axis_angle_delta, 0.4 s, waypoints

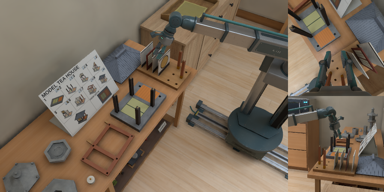R 447 -709 242, 37 -22 -90, -53 -85 -1, 29. Base. Camera 1373 -176 1182, -52 -35 -78, -56 83 0

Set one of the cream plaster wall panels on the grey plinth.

position: -9.5 -4.5 -3.7; rotation: -0.02 -0.02 1.00 27.6
